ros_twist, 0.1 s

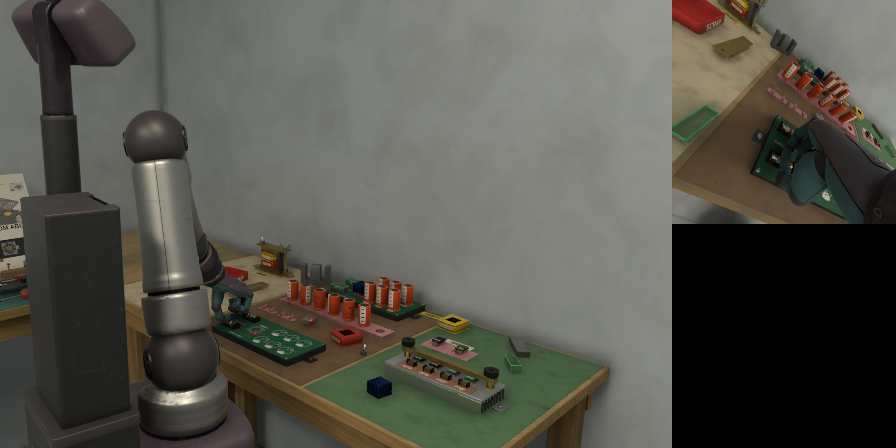R 334 341 23, 0 1 -100, 100 9 0, 0, tips 17 40 105, 20 50 106, 7 45 63, -10 42 56, -22 42 51. Base. Camera -333 -884 574, 60 77 -22, 79 -62 2

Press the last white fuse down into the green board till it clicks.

twist: {linear: {x: 0.046, y: 0.065, z: 0.147}, angular: {x: 0.08, y: -0.02, z: 0.01}}
gripper: {position: 0.000}
thumb: {thumb_x: -0.010, thumb_y: -0.099, thumb_z: 0.055}
index: {index_x: -0.021, index_y: 0.109, index_z: 0.045}
middle: {middle_x: 0.000, middle_y: -0.010, middle_z: 0.040}
ring: {ring_x: 0.008, ring_y: -0.025, ring_z: 0.025}
little: {little_x: 0.000, little_y: 0.000, little_z: 0.000}
cmd_vel: {linear: {x: 0.000, y: 0.000}, angular: {z: 0.00}}
